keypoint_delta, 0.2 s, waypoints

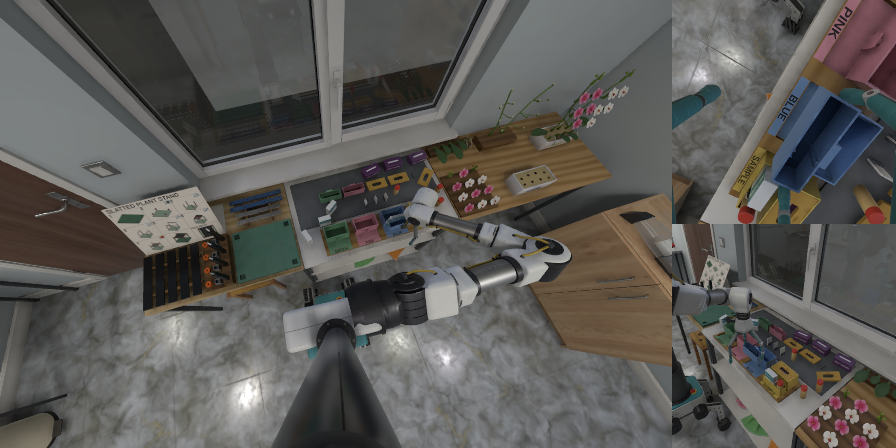R 328 1041 381, 0 100 -1, -30 1 95, 145, tips 0 -84 199, 65 37 199, -67 39 199. Base. Camera 1930, -1 93 36, 100 1 0

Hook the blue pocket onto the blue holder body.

R504524498497501514505500485i484498501m516497502 B500500500
